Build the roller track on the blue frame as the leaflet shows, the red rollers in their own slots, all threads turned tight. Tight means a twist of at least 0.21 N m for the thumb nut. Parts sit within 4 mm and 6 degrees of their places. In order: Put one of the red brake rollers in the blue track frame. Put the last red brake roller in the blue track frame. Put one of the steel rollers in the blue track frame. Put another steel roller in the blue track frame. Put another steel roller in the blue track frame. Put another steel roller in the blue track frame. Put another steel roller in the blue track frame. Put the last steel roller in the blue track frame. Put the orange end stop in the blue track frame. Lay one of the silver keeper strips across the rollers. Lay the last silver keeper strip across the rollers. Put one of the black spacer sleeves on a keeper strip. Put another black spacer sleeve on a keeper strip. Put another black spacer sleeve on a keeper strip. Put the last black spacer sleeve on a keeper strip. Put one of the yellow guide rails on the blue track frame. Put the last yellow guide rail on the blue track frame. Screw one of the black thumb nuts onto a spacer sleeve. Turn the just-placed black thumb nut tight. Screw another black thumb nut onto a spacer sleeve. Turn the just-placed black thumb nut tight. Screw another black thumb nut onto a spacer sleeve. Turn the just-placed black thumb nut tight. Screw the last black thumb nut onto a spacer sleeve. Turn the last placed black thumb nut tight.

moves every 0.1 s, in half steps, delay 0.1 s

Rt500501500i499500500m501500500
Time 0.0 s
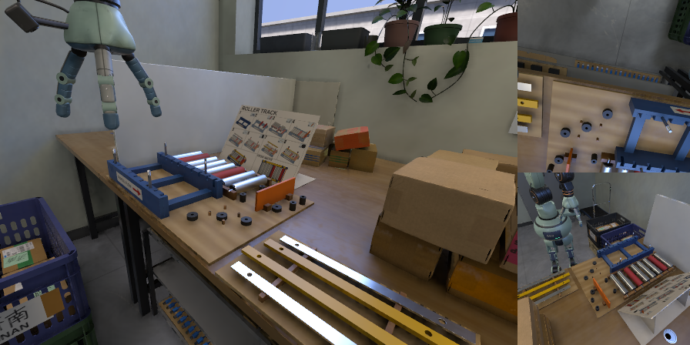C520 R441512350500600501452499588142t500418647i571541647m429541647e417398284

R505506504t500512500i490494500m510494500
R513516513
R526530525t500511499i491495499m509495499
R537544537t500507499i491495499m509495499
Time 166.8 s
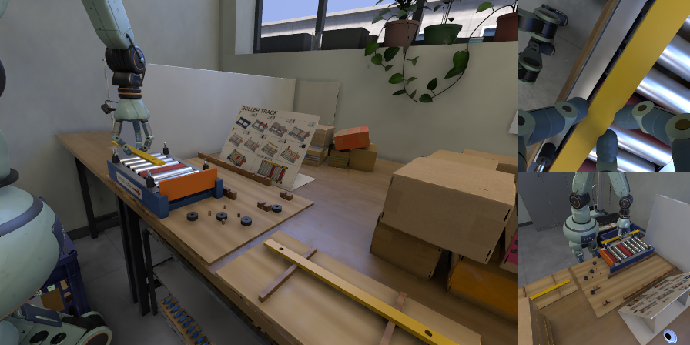C520 R409550428501600500568500573021t500478647i512511644m487511644e403415379

R498504503
Ri496492497m505493497
hold
hold
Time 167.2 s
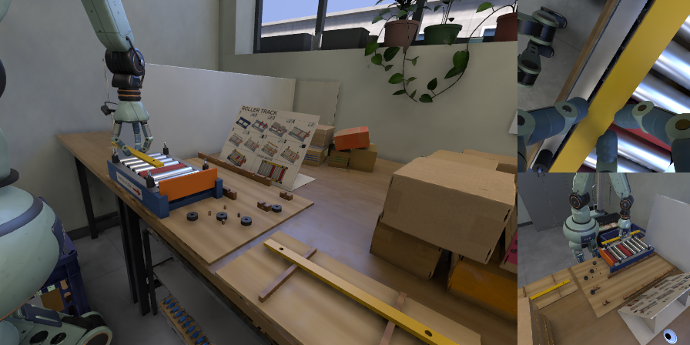C520 R408551429500600500568500573021t500478647i512511644m487511644e402416381

R496498492499498507500i494493496m505494497
R491498485500498513500
R492502484500498516500
R494506488500498513500
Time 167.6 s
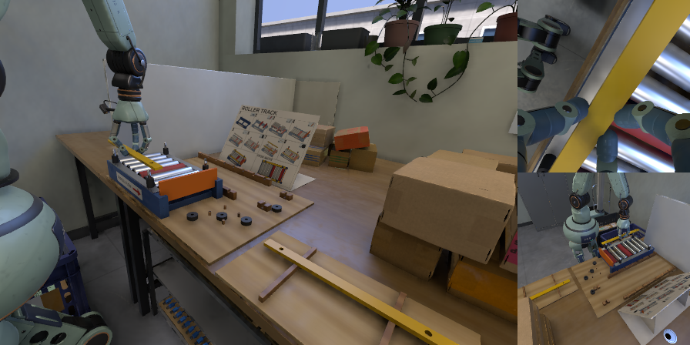C520 R407551427492600500567505574021t500478647i512511644m487511644e404416380

R497506495501500508500
R498506499
R499504502502500501500
R498504503
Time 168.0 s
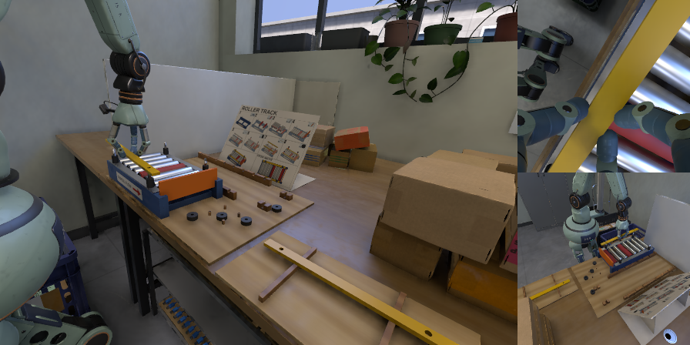C520 R406552426489599501566507574021t500478647i512511644m487511644e405416380

R498502503
R495502503
R496502502502500501500
R498502499
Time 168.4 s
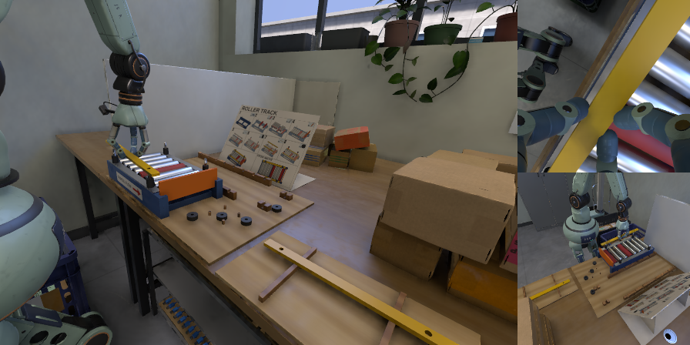C520 R406553426488599502566507575020t500478647i511511644m488511644e405416381

R502502497i497493497
R502502497
R500502500
R499502502
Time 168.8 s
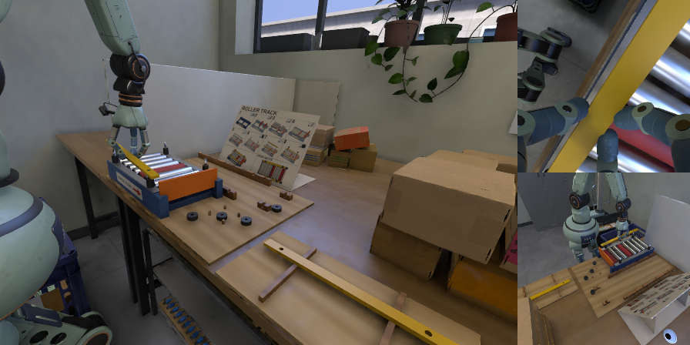C520 R406553426488599502566507575020t500478647i511511644m488511644e405417381

R499502502
R499500502502500501500
hold
hold
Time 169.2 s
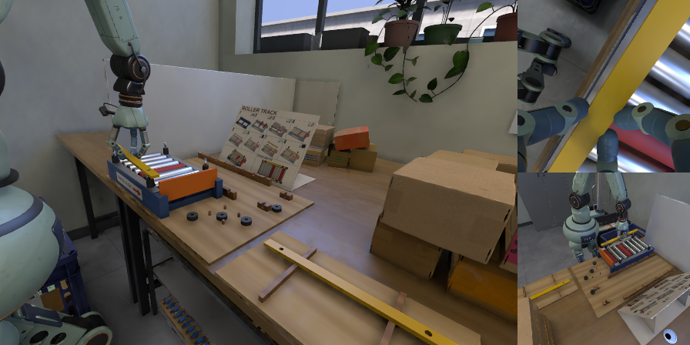C520 R406553426488599502566506575020t500478647i511511644m488511644e405417381

R499502502498500499500
R496504502497498498500
R496506502497498498500
R498506503498500496500i497492497m504493497
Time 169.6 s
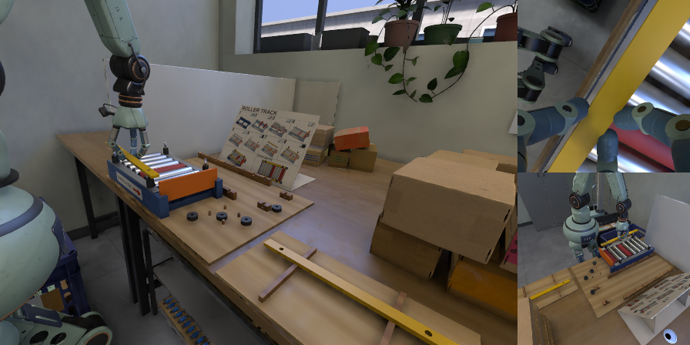C520 R406554426489599501566507575020t500478647i511511644m488511644e405417382

R499504504498502496500
R499504504497502498500
R496502502497500498500
R497502500498498496500
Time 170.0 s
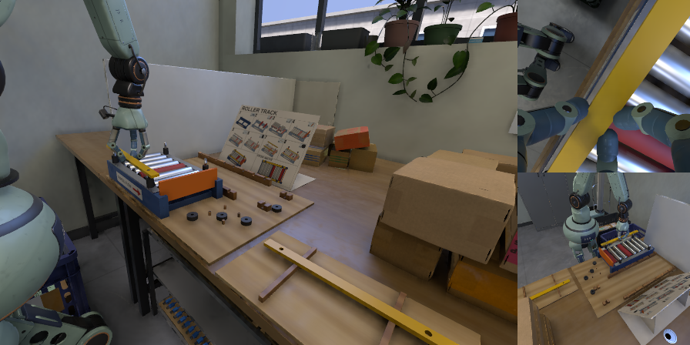C520 R405555426491600499566507575020t500478647i511511644m488510644e404418384

R500502497i498491498
R502502497498500499500
R502502501498502499500
R498502506498502499500
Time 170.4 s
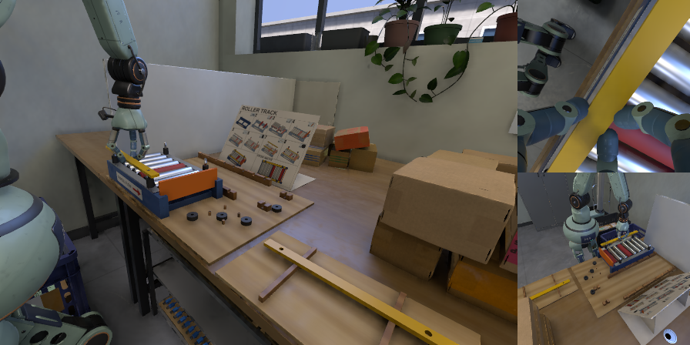C520 R406556426493600498566507575020t500478647i512511644m489510644e404418384

R500504503
R501504498
hold
R501500498i497491497m502493498
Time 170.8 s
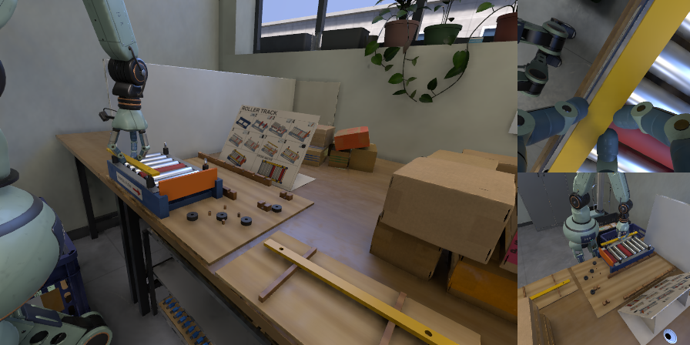C520 R406556426493600497567507574019t500477647i512510644m489510644e404419385

hold
hold
R496504502
R495508503
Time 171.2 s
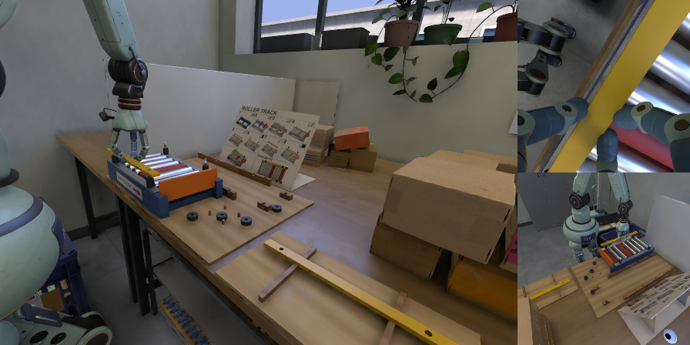C520 R406557426493600497567507574019t500477647i512510644m489510644e404419385

R502508501
R506506499
R501504498
R496502499
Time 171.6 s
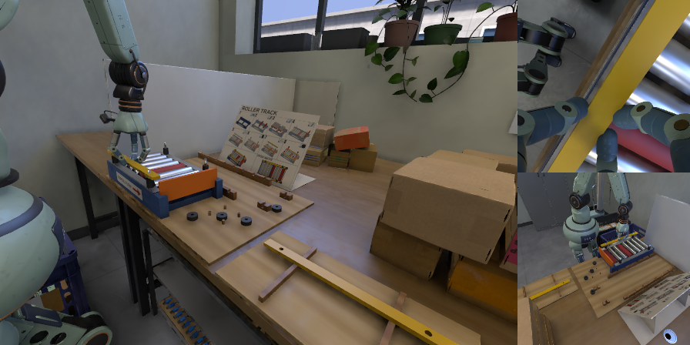C520 R406558426493600497567507574019t500477647i511510644m488510644e405420387

R496502502
R500504503
R503504500
R502504497498500499500
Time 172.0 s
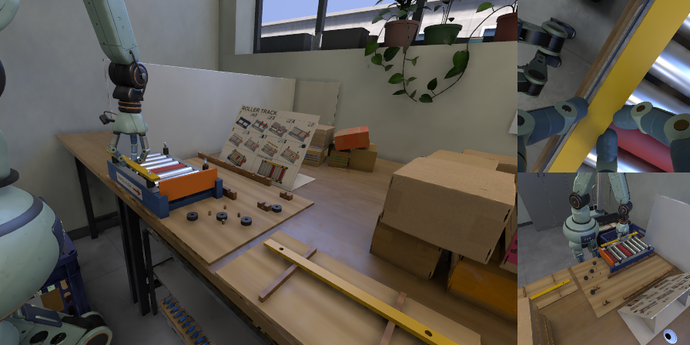C520 R406559426493600497566507574019t500477647i511510644m488510644e405420387

R498502499
R493502505
R498502503
R503502500t500509496i498495498m502495498
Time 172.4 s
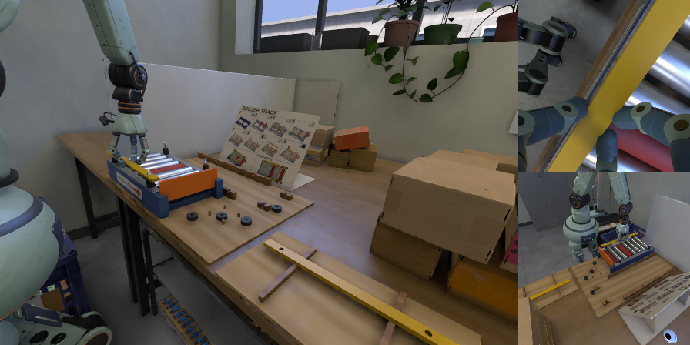C520 R406559426494600496566507574019t500477647i511510644m488510644e405420388

Rt500503499i500498500m501498500
Rt500499500i501501500m499501500
Rt500497500i503502500m497502500
Rt500496500i505502500m495502500
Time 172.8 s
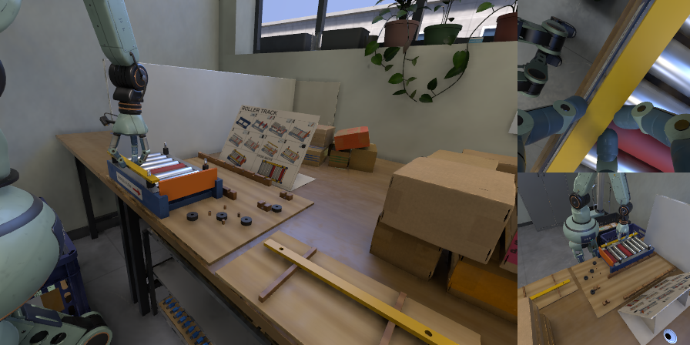C520 R406560426494600496567507574023t500475647i512511644m487511644e405421388

Rt500495499i510503501m491503501
Rt500498499i509502502m492502502
Ri507501502m493501502
Rt500501500
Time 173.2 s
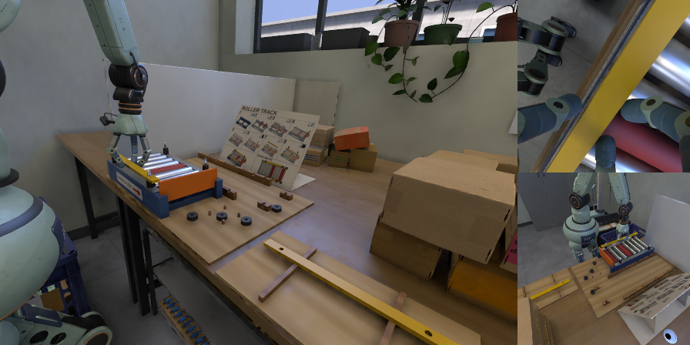C520 R406560426494600496567507574037t500471646i522514646m479513646e405421388

Rt500501500
Ri501500500
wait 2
R501484498
R505466497i501500500m499501500
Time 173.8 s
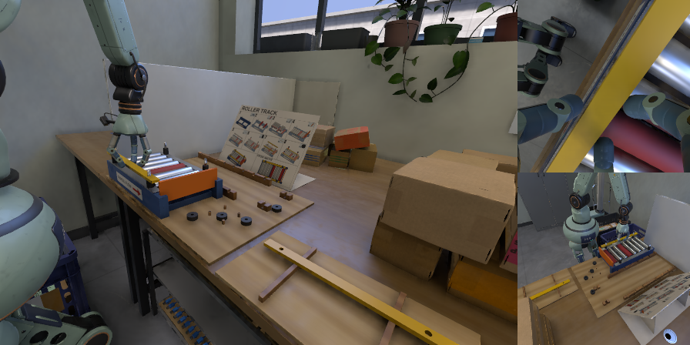C520 R406558426494600496567507574038t500472647i523514646m477513646e405420387

R527454485
R552452469
R574468457501500498500
R586490448
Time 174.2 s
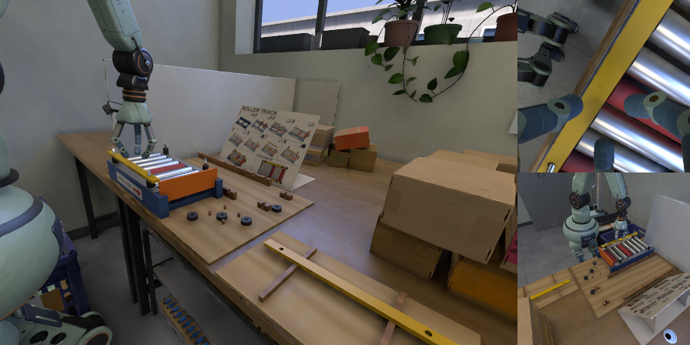C520 R416549420494600498567506574039t500472646i524514646m476514646e406414376

R590500446
R593500446500500497500
R594500444
R593500446500498497500
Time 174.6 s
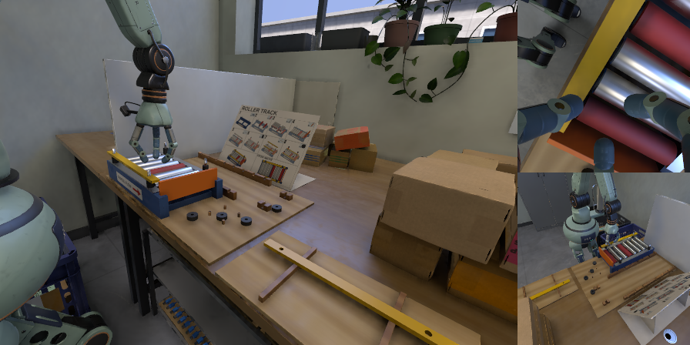C520 R436549408495600498567505574039t500472646i524514646m476514646e412414371

R595502447
R596502445500500497500
R593500446
R593500446501500496500
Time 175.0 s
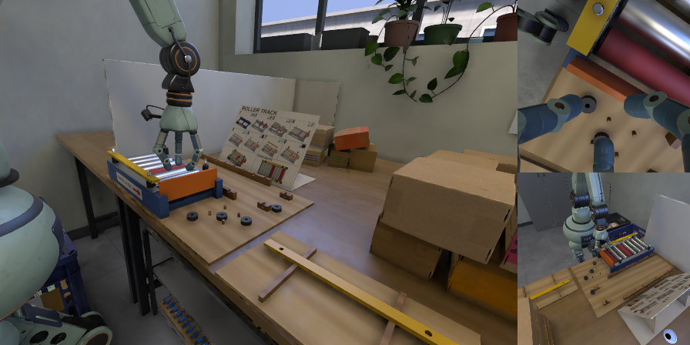C520 R456549396495600499566504575040t500472647i524514646m476514646e420415367

R594502444
R594502444
R595502447500498497500
R596502445
